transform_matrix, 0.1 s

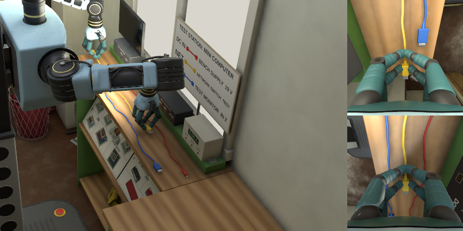R 402 -86 32, 0 1 -100, 100 4 0, 0, tips 19 -2 130, 19 6 131, -19 13 131, -19 -11 130. L 403 418 38, 0 -1 -100, -100 5 0, 0, tips 19 3 130, 19 -5 131, -19 -11 131, -19 12 130. Base. Camera -293 -1398 1168, 42 69 -59, 88 -46 10
right matrix: -0.042 0.999 0.002 0.402 0.999 0.042 0.012 -0.086 0.012 0.003 -1.000 0.032; gripper: 0.000; thumb: 0.019 -0.002 0.130; index: 0.019 0.006 0.131; middle: -0.019 0.013 0.131; ring: -0.019 -0.011 0.130
left matrix: -0.053 -0.999 0.003 0.403 -0.999 0.053 -0.013 0.418 0.013 -0.004 -1.000 0.038; gripper: 0.000; thumb: 0.019 0.003 0.130; index: 0.019 -0.005 0.131; middle: -0.019 -0.011 0.131; ring: -0.019 0.012 0.130
base: 0.000 0.000 0.000

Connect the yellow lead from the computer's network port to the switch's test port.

right matrix: -0.224 0.975 -0.001 0.398 0.975 0.224 0.012 -0.087 0.012 0.002 -1.000 0.048; thumb: 0.018 0.032 0.100; index: 0.019 -0.041 0.078; middle: -0.019 -0.036 0.083; ring: -0.019 0.037 0.082
left matrix: -0.242 -0.970 -0.008 0.399 -0.970 0.242 -0.011 0.412 0.012 0.005 -1.000 0.078; thumb: 0.019 -0.031 0.100; index: 0.019 0.042 0.077; middle: -0.019 0.038 0.081; ring: -0.019 -0.035 0.083
